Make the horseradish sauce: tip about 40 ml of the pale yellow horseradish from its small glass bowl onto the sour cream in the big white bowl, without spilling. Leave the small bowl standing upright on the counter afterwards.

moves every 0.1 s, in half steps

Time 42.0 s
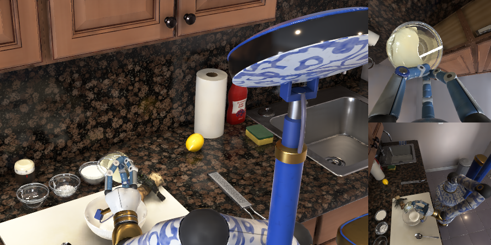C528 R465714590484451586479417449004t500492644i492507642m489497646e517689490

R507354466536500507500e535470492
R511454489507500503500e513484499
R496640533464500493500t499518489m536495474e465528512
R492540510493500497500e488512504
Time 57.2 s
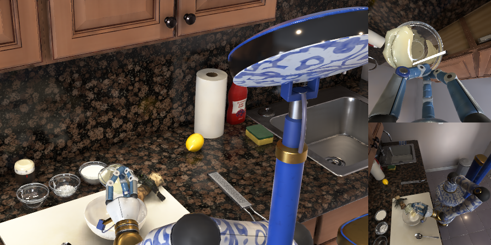C528 R465720591483453587477417450004t500492645i491508642m489498646e513694492

Rt496513492
Rt496513493
Rt496513493
Rt496513493
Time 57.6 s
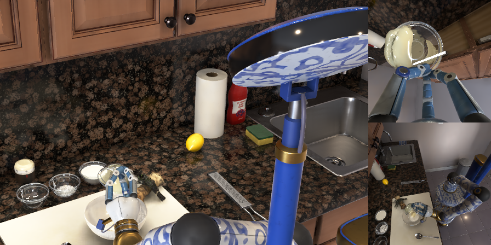C528 R465720591483453587477416450004t500492645i491508642m489498646e513693492

R500498500t496513493
Rt496513492
Rt496513492
Rt496513492
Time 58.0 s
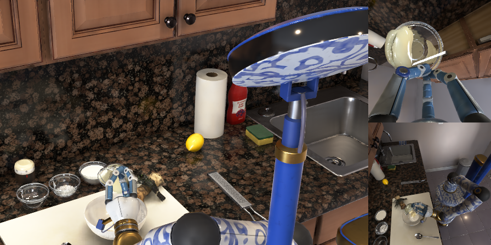C528 R465720591483453587477416450004t500492644i491508642m489498646e513693492

Rt496513493
Rt496513493
Rt496513493
Rt496513492m540499471
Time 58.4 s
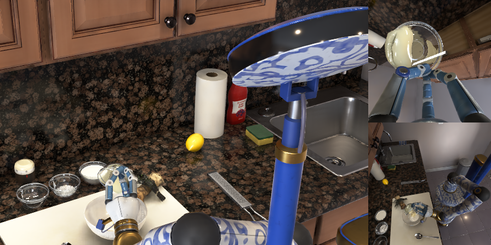C528 R465720591483453587477416450004t500492645i491508642m489498646e513693492

Rt496513492
Rt496513492
Rt496513493
Rt496513493
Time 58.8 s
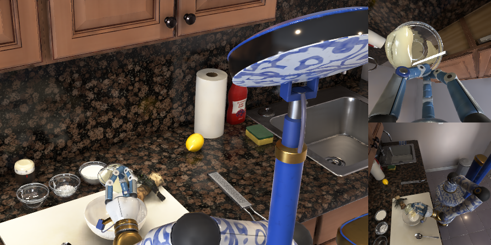C528 R465720591483453587477416450004t500492644i491508642m489498646e513693492

Rt496513493
Rt496513492
Rt496513492
Rt496513492
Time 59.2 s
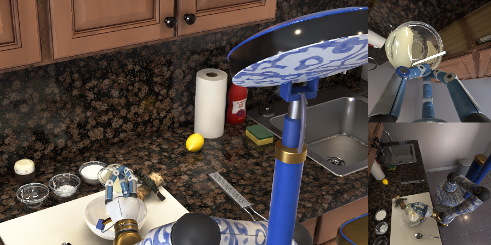C528 R465720591483453587477416450004t500492644i491508642m489498646e513693492

Rt496513493
Rt496513493
Rt496513493
Rt496513492
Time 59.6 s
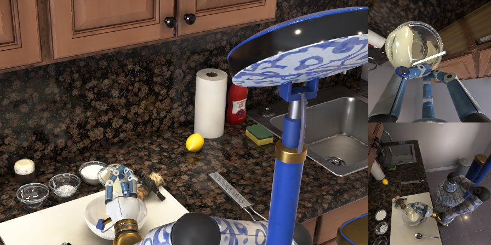C528 R465720591483453587477416450004t500492645i491508642m489498646e513693492

Rt496513492
Rt496513492
Rt496513493
Rt496513493
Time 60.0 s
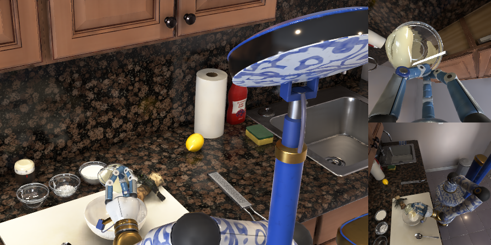C528 R465720591483453587477416450004t500492644i491508642m489498646e513693492

Rt496513493
Rt496513492
Rt496513492
Rt496513492
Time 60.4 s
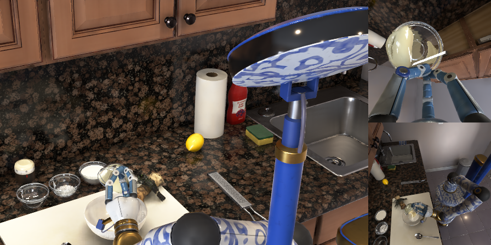C528 R465720591483453587477416450004t500492644i491508642m489498646e513693492

Rt496513493
Rt496513493
Rt496513493
Rt496513492
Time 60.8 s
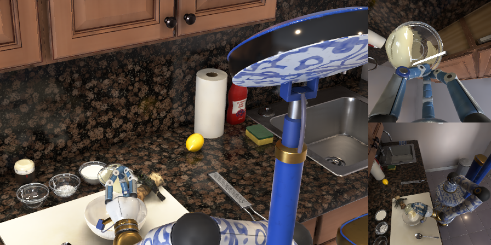C528 R465720591483453587477416450004t500492645i491508642m489498646e513693492

Rt496513492
Rt496513492
Rt496513493
Rt496513493
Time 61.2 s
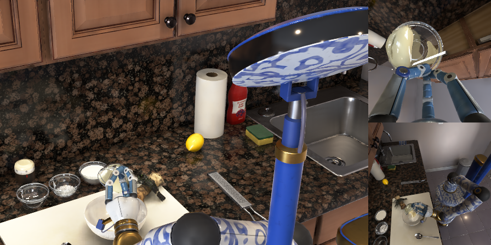C528 R465720591483453587477416450004t500492644i491508642m489498646e513693492

Rt496513493
Rt496513492
Rt496513492
Rt496513492
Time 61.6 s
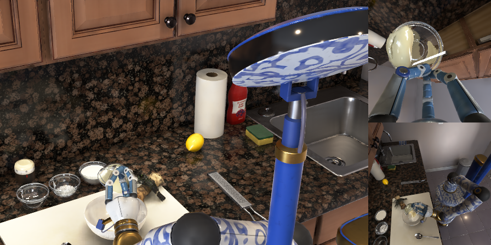C528 R465720591483453587477416450004t500492644i491508642m489498646e513693492

Rt496513492
R501468492510500502500t496513493
R504350463539500509500t496513493e535470486
R506294446556500511500t496513493e547458484
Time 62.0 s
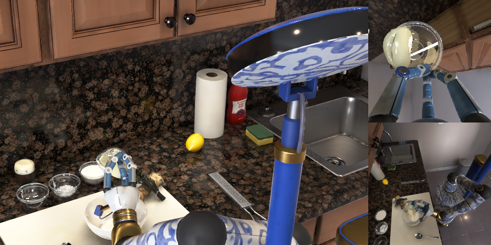C528 R465700586485439578479425437004t500492645i491508642m489498646e516691490

R502474484510500502500t496513492e507498494
R492642521471500493500t496513492e464540503
R494522493501500498500t496512492e491516495
R505360459538500506500t496513493e534474485
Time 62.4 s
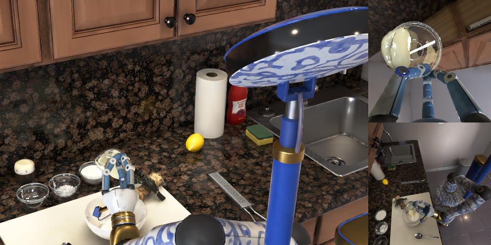C528 R465701584484436576479427435004t500492644i491508642m489498646e516692489

R504480484506500500500t496513493e506496496
R491646522467500492500t496513493e469552490
R492544505493500497500t496513492e492540476
R507348464538500508500t496513492e533468491
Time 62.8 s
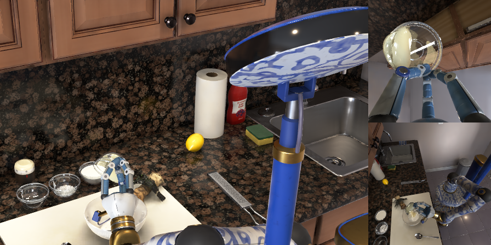C528 R464703583484437576478427435004t500492644i491508642m489498646e516696486

R510414480519500505500t496513492e518458513
R497630531466500493500t496513493e470520516
R491612524474500494500t496513493e477546487
R503412480524500505500t496513493e519496484
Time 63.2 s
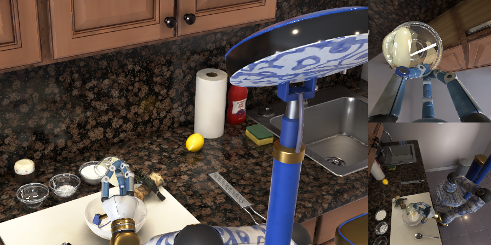C528 R464708584483440578478425437004t500492645i491508642m489498646e515696487

R510354468533500508500t496513492e533452504
R502544511486500497500t496513492e490488520
R492640533467500492500t496513492e466522515
R498472493510500502500t496513493e504496501
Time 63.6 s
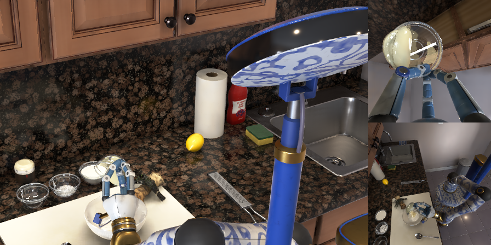C528 R464710584483441579477424439004t500492644i491508642m489498646e515694488

R507364471533500508500t496513493e530468494
R504526506490500498500t496513493e497500503
R492640531464500493500t496513492e472548489
R498502499502500501500t496513492e502524479
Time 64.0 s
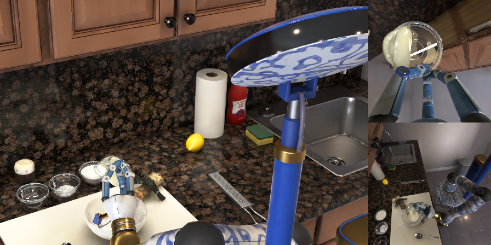C528 R463712585483442580478423440004t500492645i491508642m489498646e516695487

R510336463539500509500t496513492e536460497
R508452490509500504500t496513492e509470514
R493646534462500492500t496513493e467520519
R493562512487500495500t496513493e485512505
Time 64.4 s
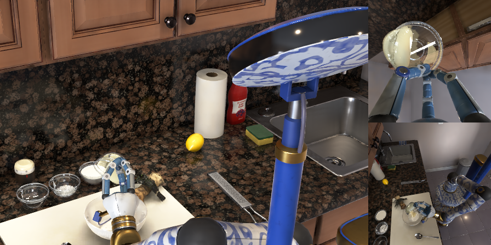C528 R464713585482443580477423441004t500492644i492508642m489498646e516693488

R507362471536502507500t496513493e531468493
R509436488513500505500t496513492e516482498
R494646532462500492500t496513492
R489680539457500490500t496513492
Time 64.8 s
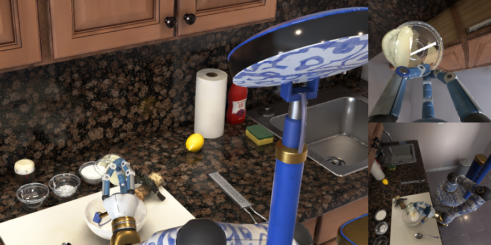C528 R464716585482446582477421443004t500492644i491508642m489498646e516694488

R499582519478502496500t496513493
Rt496513493
Rt496513493
R498498499t496513492
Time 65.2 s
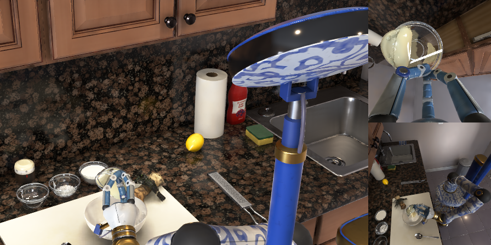C528 R464721587483450585476419447004t500492645i491508642m489498646e513697489

Rt496513492
Rt496513492
Rt496513493
Rt496513493
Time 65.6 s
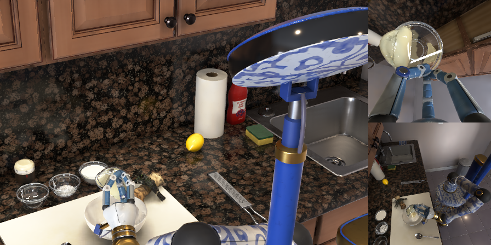C528 R464721587483450585476419447004t500492644i491508642m489498646e514697489

Rt496513493
Rt496513492
Rt496513492
Rt496513492
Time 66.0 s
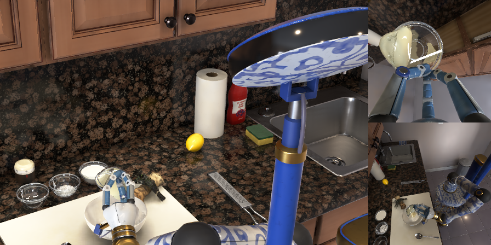C528 R464721587483450585476419447004t500492644i491508642m489498646e514697489

Rt496513493
R501484498504500500500t496513493
R504374474534498507500t496513493
R509274450560498512500t496513492e545452489
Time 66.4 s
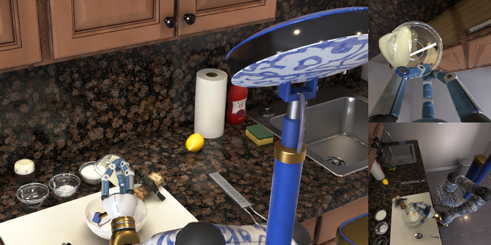C528 R464703583484437576479427435004t500492645i491508642m489498646e516695487

R506422479524500505500t496513492e511478504
R496634526471502491500t496513492e465530514
R492560510491500495500t496513493e481520504
R505360470538500508500t496513493e528472494
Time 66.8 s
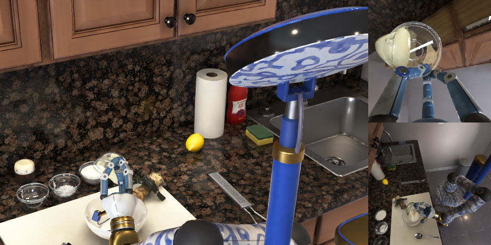C528 R463702582483435574478430433004t500492644i491508642m489498646e515694488

R511436489513500505500t496513493e514484497
R497636531464500493500t496513492e471530508
R491560512487500495500t496513492e486514503
R505360470536500507500t496513492e528470494
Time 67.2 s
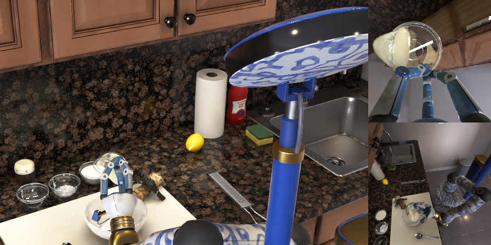C528 R463702582483435574478430433004t500492644i491508642m489498646e515694488

R511436487513500505500t496513492e516482498
R497638529464500493500t496513493e471528508
R491562512487500495500t496513493e486514503
R505360470536500507500t496513493e527470497
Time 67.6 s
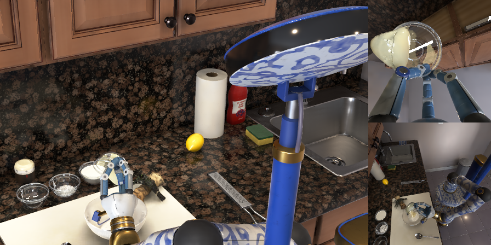C528 R463703582483435574478430433004t500492644i491508642m489498646e515694488

R511436487513500505500t496513492e515482499
R497636529464502493500t496513492e471528508
R491560512487500495500t496513492e487516501
R505360470535500509500t496513493e530470494
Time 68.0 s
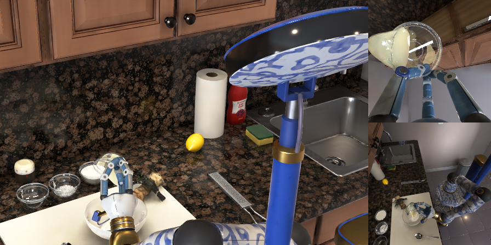C528 R463703582483435574478430433004t500492644i491508642m489498646e515694488

R511434489513500505500t496513493e515480499
R497634531465500491500t496513493e473534503
R491560512487500495500t496513492
R506360468535500509500t496513492e529472492
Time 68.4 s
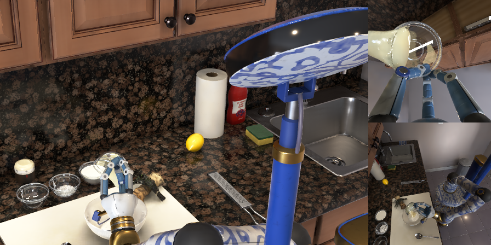C528 R463702582483435574478430433004t500492644i491508642m489498646e515695487

R509436487513500505500t496513492e513474505
R497638531464500493500t496513493e471528508
R492562514487500495500t496513493
R506360468536500507500t496513493e529472492
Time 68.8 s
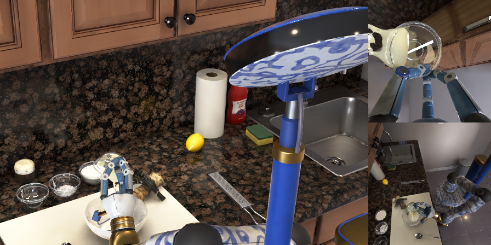C528 R464703582483435574478430433004t500492645i492508642m489498646e515696487

R509436487513500505500t496513492e515472506
R497636531464500493500t496513492e471520515
R491560513487500495500t496513492e487512506
R506358468536500507500t496513493e530468494
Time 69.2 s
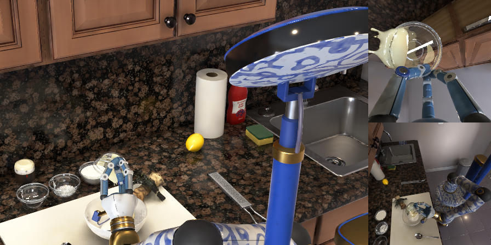C528 R463703582483435574478430433004t500492644i492508642m489498646e515694488

R511436487513500505500t496513493e516480498
R496650533461500491500t496513493e469538503
R487684540455502489500t496513492e461554500
R497582518478502496500t496513492
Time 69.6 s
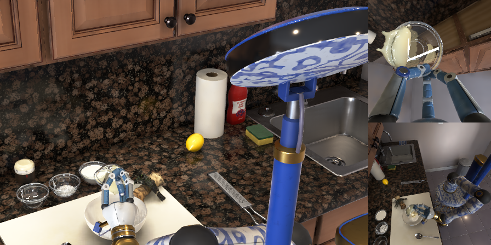C528 R463720586482446583476421444004t500492644i492508642m489498646e513698488

R505512504t496513492
Rt496513492
Rt496513493
Rt496513493
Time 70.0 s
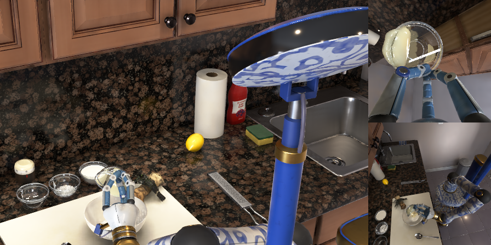C528 R464720586482448583476420445004t500492644i492508642m489498646e513698488

Rt496513493
Rt496513492
Rt496513492
Rt496513492
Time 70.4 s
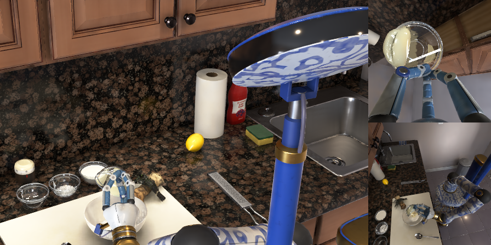C528 R464720586482448583476420445004t500492644i492508642m489498646e513698488

Rt496513492
Rt496513493
Rt496513493
Rt496513493
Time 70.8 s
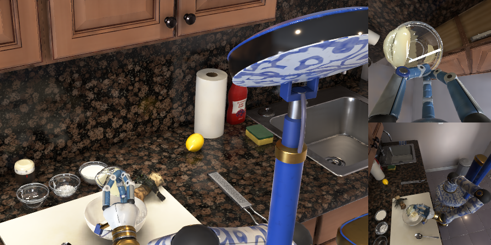C528 R464720586482448583476420445004t500492645i492508642m490498646e513698488

Rt496513492
Rt496513492
Rt496513492
Rt496513492
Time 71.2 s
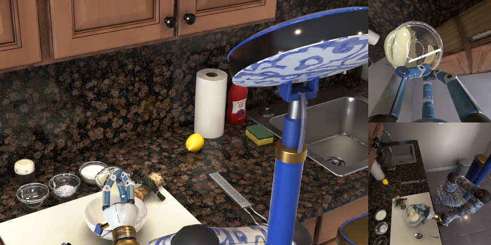C528 R464720586482448583476420445004t500492644i492508642m489498646e513698488

Rt496513493
Rt496513493
Rt496513493
Rt496513492
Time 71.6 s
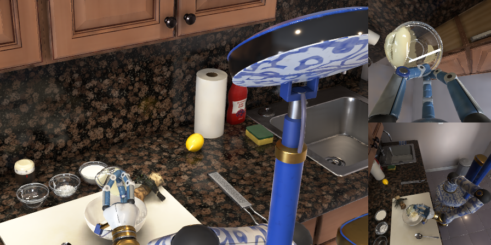C528 R464720586482448583476420445004t500492645i492508642m489498646e513698488

Rt496513492
Rt496513492
Rt496513492
Rt496513493
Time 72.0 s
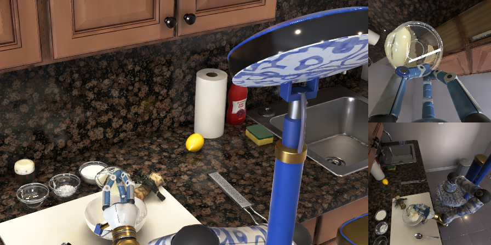C528 R464720586482448583476420445004t500492644i492508642m489498646e513698488

Rt496513493
Rt496513493
Rt496513492
Rt496513492
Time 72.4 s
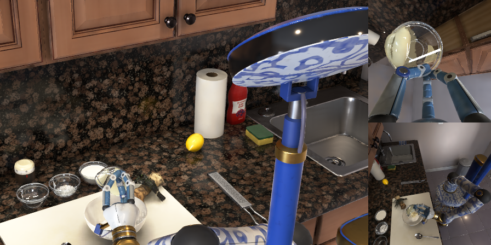C528 R464720586482448583476420445004t500492644i492508642m489498646e513698488

Rt496513492
Rt496513492
Rt496513493
Rt496513493
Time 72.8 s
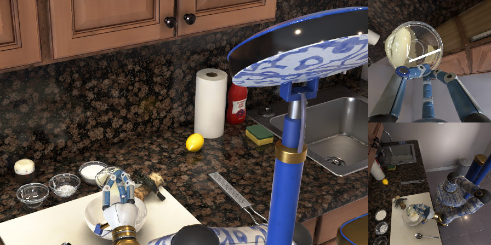C528 R464720586482448583476420445004t500492644i492508642m489498646e513698488

Rt496513493
Rt496513492
Rt496513492
Rt496513492
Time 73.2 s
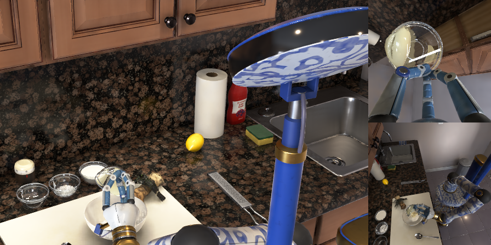C528 R464720586482448583476420445004t500492644i492508642m489498646e513698488

Rt496513492
Rt496513493
Rt496513493
Rt496513493
